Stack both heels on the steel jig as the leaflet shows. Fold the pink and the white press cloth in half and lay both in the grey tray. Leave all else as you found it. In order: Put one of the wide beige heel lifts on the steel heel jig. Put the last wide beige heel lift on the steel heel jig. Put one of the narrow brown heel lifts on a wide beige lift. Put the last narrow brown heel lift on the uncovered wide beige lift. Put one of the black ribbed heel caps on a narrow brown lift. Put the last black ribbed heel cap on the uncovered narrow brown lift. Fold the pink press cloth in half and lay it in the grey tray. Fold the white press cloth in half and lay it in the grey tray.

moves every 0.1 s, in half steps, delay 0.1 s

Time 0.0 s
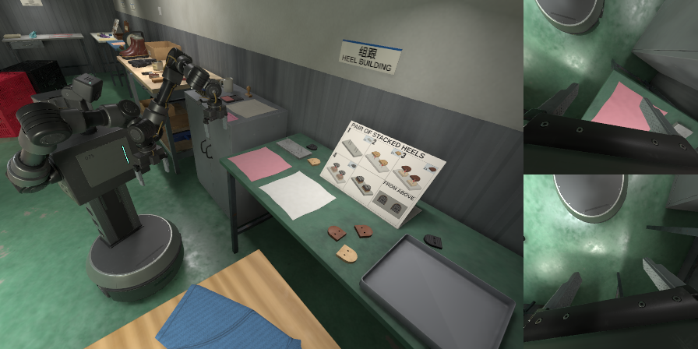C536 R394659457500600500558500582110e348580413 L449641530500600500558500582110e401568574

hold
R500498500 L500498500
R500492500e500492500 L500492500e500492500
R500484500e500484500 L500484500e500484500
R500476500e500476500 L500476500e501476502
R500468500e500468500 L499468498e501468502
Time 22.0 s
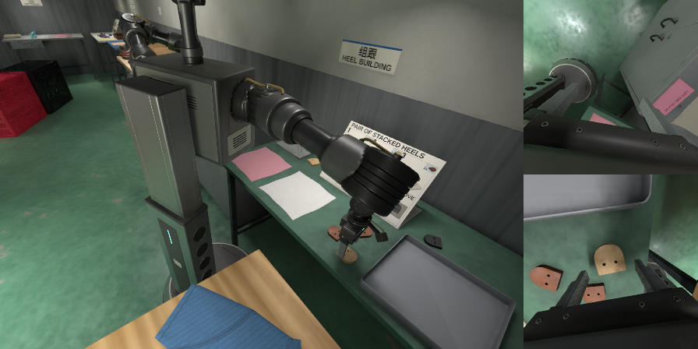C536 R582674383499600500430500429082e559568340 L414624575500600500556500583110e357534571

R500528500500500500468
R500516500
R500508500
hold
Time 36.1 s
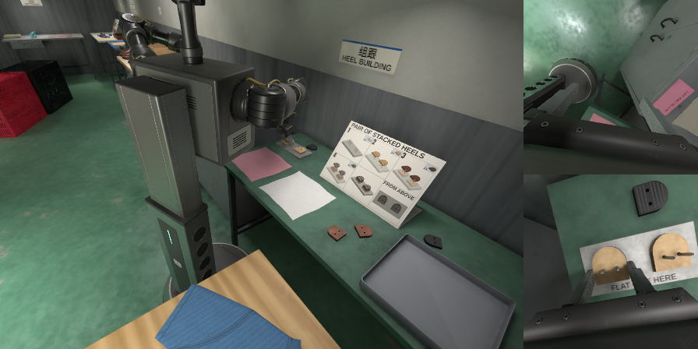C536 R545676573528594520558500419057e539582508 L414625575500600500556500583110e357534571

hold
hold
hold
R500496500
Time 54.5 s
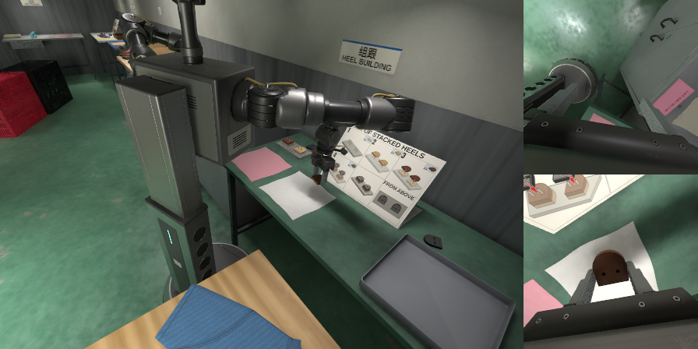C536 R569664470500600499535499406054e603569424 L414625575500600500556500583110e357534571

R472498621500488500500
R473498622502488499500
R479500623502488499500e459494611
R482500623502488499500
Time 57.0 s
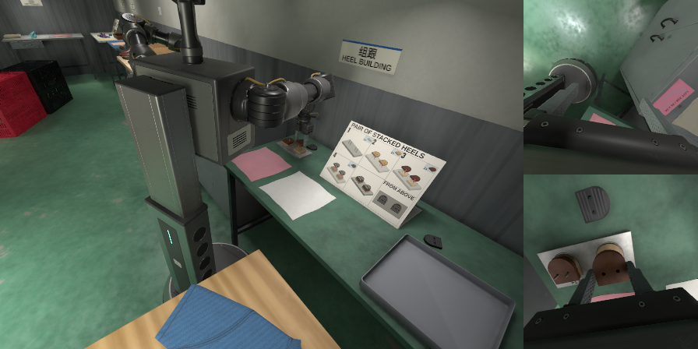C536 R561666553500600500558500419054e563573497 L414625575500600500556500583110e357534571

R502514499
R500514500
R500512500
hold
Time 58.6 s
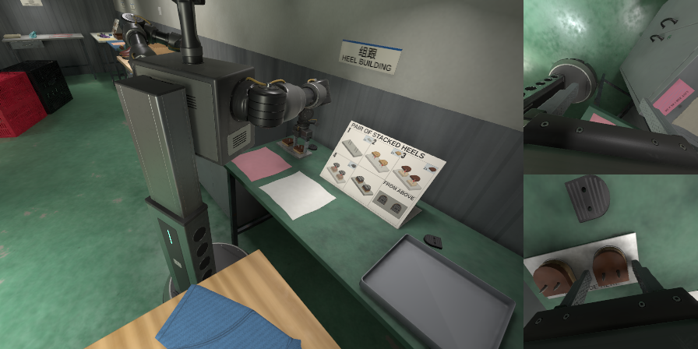C536 R561674553500600500558500419075e560579498 L414625575500600500556500583110e357534571

hold
R502496499
R502476499
R502454496
R504430476501506502500
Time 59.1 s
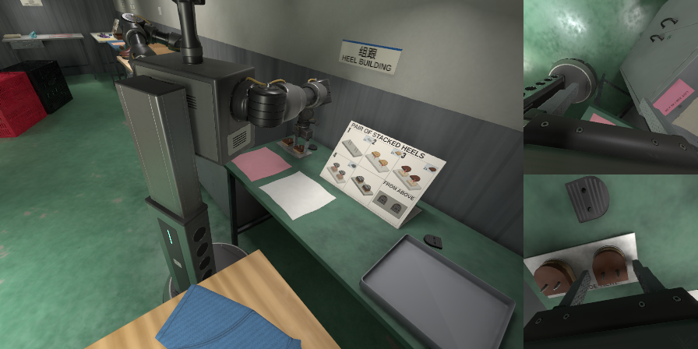C536 R561673552500600500558500419075e561577497 L414625575500600500556500583110e357534571

R508418447502512506500e581438444
R518422405503520510500e611442404
R524436372506528513500e621448373 Le497502500
R527444354505532516500e615462349
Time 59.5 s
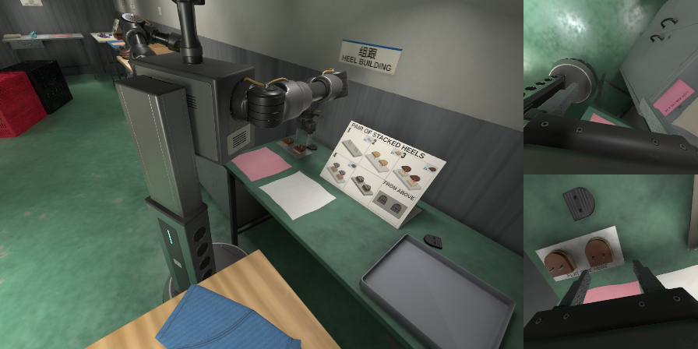C536 R562657542497600502551503414075e577566485 L414625575500600500556500583110e357534571

R527444349505534516500e600470335
R525446350507536515500e581478328
R525446353507536515500
R530446354509538514500
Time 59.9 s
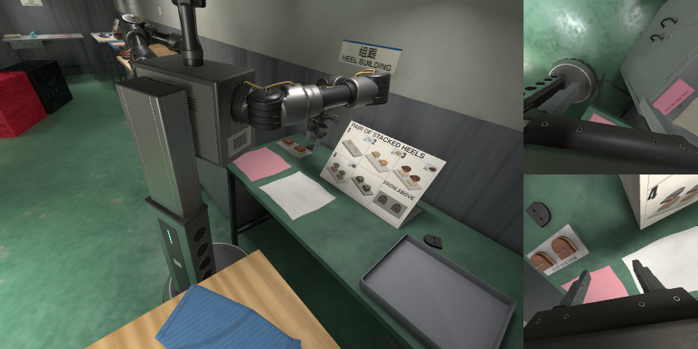C536 R567646512488599510528513405075e597559451 L414625575500600500556500583110e357535570

R535452353507542512500
R542456355509548511500
R547462355509554508500
R556468356509562505500
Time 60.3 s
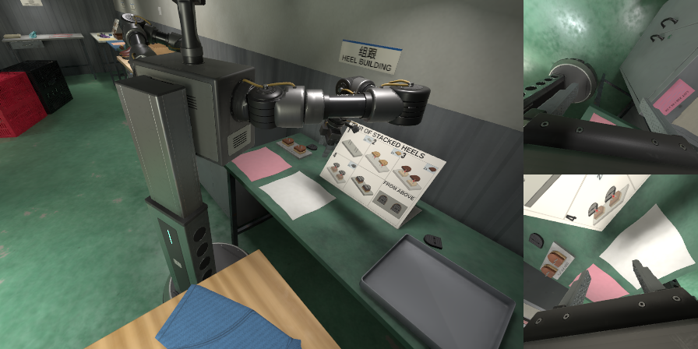C536 R574635481485597522497521402075e602558409 L414625575500600500556500583110e357535571

R564472357508570504500
R575480361508578501500
R585490364507586499500
R593500367505594496500e406508375
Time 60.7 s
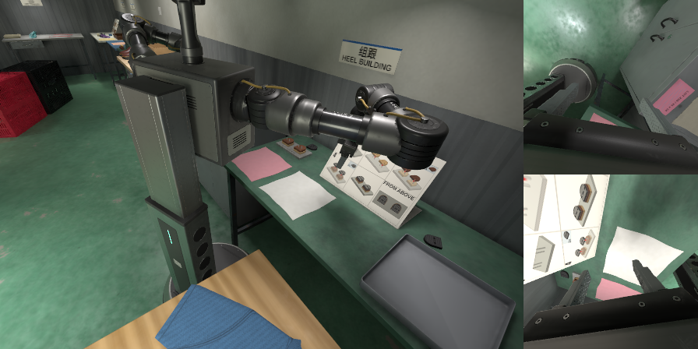C536 R587629451498594534451528418075e588565368 L414625575500600500556500583110e357535571

R601506371502602496500e417466408 Le500498500
R608514376497606497500e443440446
R608520386495608497500e475454479
R608528401496608501500e506482508
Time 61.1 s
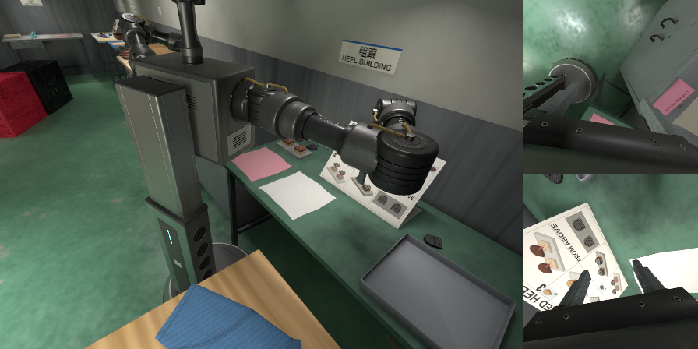C536 R607630424523593528409531471075e571561348 L414625575500600500556500583110e357534571

R607536415498610504500e531486532
R605546430499610508500
R601552441500608510500
R597556457506606511500
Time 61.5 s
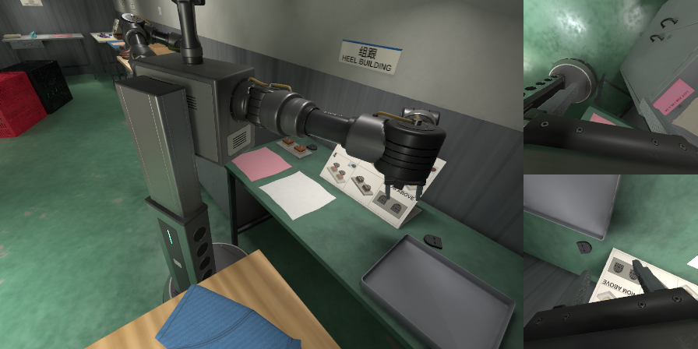C536 R629637405532595504414527544075e576558353 L414625575500600500556500583110e357534571

R594560470510606510500
R593564478514606507500
R591564488515600506500
R586562497517592502500
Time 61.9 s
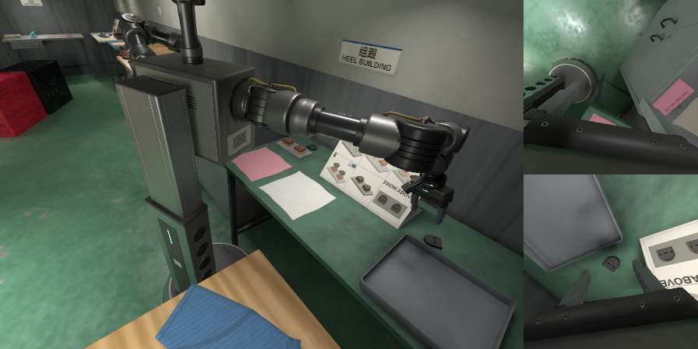C536 R649649398521597491468516593075e589564369 L414625575500600500556500583110e357534571

R578562504517586499500
R566550505515572496500e534538604
R549536506511552494500e524528586
R532518505506530495500
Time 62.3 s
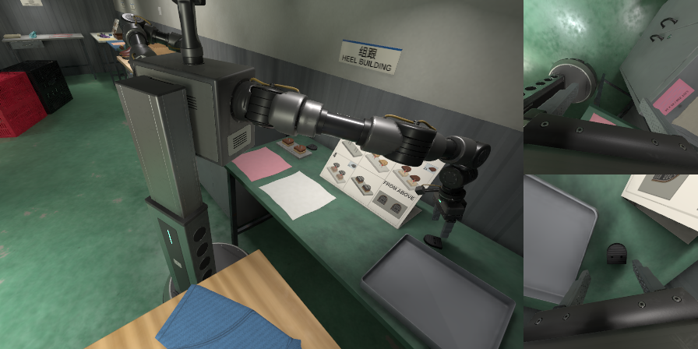C536 R665661397514599492528504596075e598574391 L414625575500600500556500583110e357534571

R513510500503514497500
hold
R503500497
R502500499499500498500
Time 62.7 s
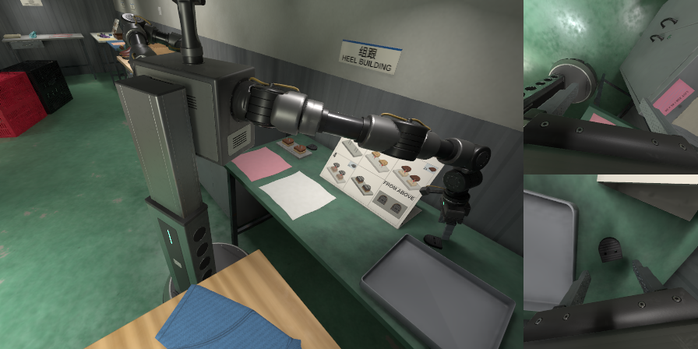C536 R669664398515599493541500591075e600577399 L414625575500600500556500583110e357534571

R501500502
hold
hold
R500504500
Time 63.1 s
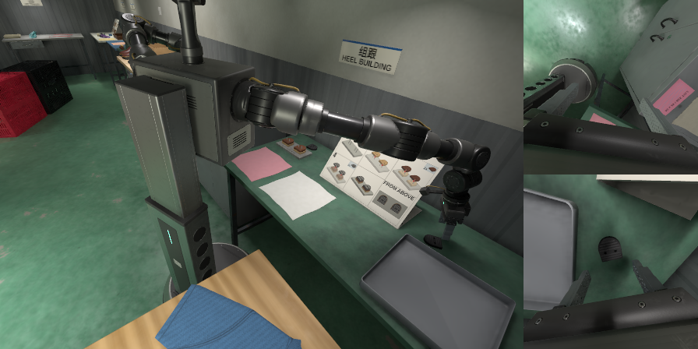C536 R669664398516598493541500591075e600577399 L414625575500600500556500583110e357534571

R501522502
R500542503
R501556504500502500500
R503560503e497554559
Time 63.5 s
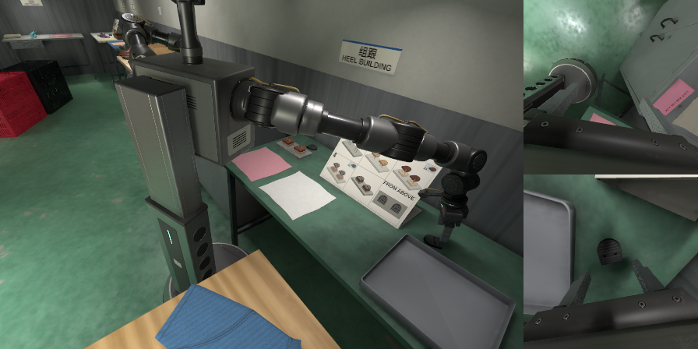C536 R669670398516598493541500591075e600583404 L414625575500600500556500583110e357534571

R501552502e494554559
R501540502500500500469
R500524500
hold
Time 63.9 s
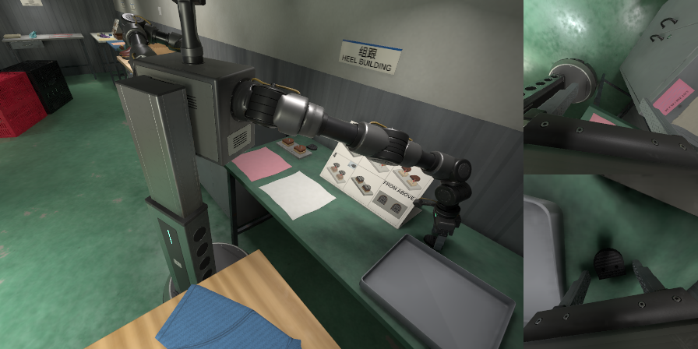C536 R669679399516599493542500591075e599591413 L414625575500600500556500583110e357534571

R502502499
hold
hold
R500500500500500500491
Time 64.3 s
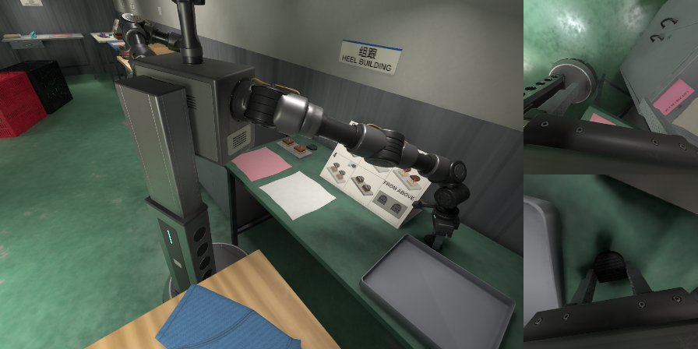C536 R669681399516599493542500591051e599592414 L414625575500600500556500583110e357534571

hold
hold
R500480500e507472474
R496458498500498500500e510442440
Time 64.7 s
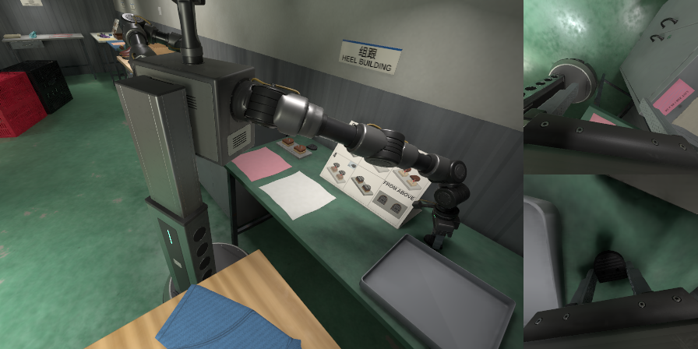C536 R669680399515599493542500591051e599590412 L414625575500600500556500583110e357534571

R485440497500492500500e504428401
R476428499500486500500e491430391
R464428501500480497500e484438386
R446442500499470498500e467446387
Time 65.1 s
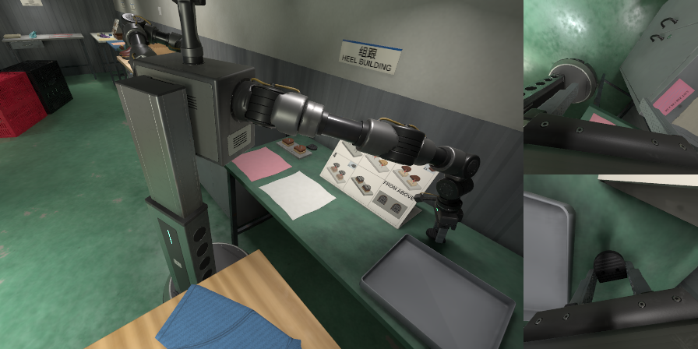C536 R666667399517598494535500594051e598576390 L414625575500600500556500583110e357534571

R429452499497460497500
R413458498499450496500
R393464499500440497500
R381466499500432497500
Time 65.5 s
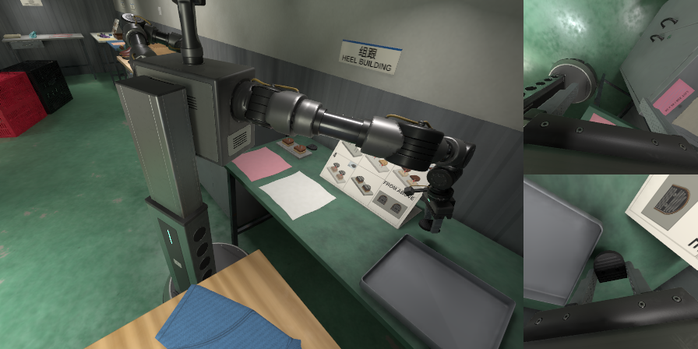C536 R654658399522598496510501599051e591567372 L414625575500600500556500583110e357534571

R376468500502430496500
R373470503502428496500
R374472510503426497500
R374474523503422497500e437458448
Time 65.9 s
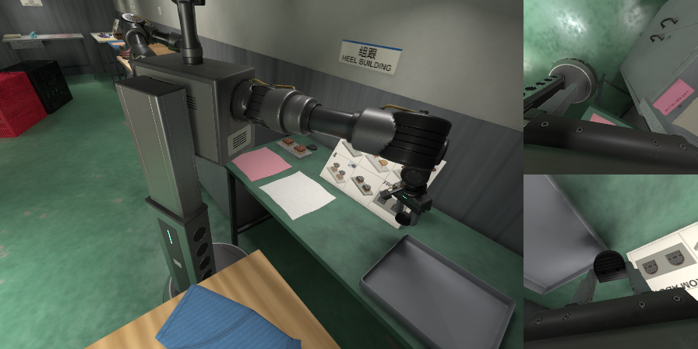C536 R625650400525596510455503589051e572551351 L414625575500600500556500583110e357534571

R377476536504418499500e447472461
R381482548504416499500e463482474
R384486561503414500500e484490490
R393490575504414502500e509502508
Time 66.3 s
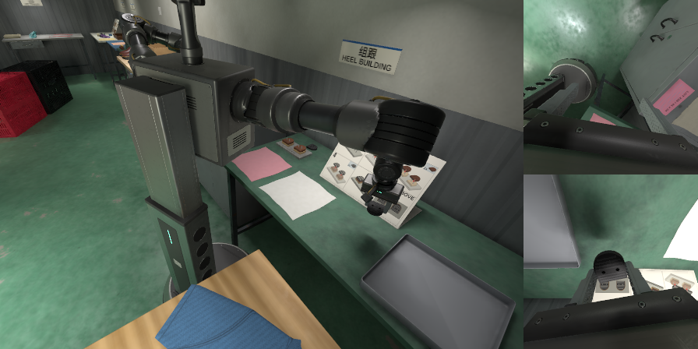C536 R600645409518595524413504548051e564546345 L414624575500600500556500583110e357534571

R402496585503414503500e535518523
R409502595501414504500e562532547
R419506600498414504500e583552569
R428508605497418503500
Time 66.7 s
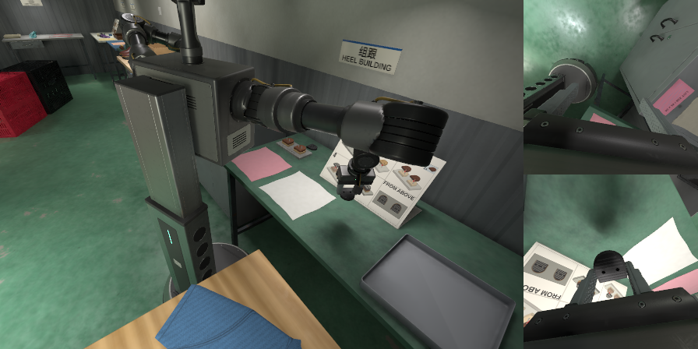C536 R583644425502595531400503495051e571549350 L414625575500600500556500583110e357534571

R438510610498420501500
R445514612498424501500
R452514615497428500500
R457514615496432498500e565574674
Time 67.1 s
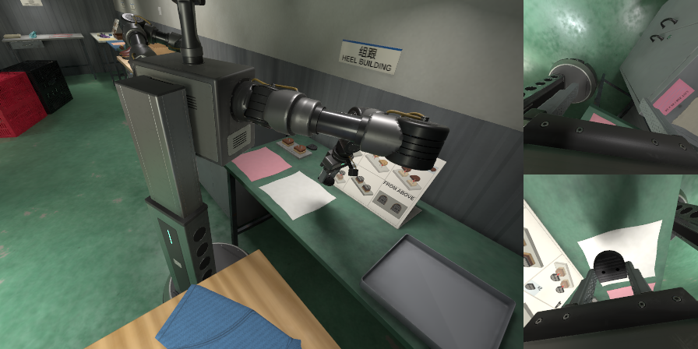C536 R568646450482596523424502436051e595570381 L414625575500600500556500583110e357534571

R461514617497434497500e547548678
R468516619497438497500e531514676
R471518619497440497500e515490676
R480518617499444496500e500468668
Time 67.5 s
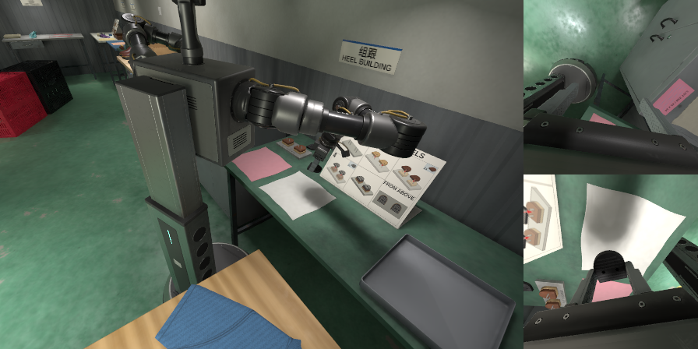C536 R562649472475596512457501410051e602576409 L414624575500600500556500583110e357534571

R484518619499446496500e484462660
R488518618501448494500e470460656
R491520618501452494500e457472646
R495522620502454496500e448488638
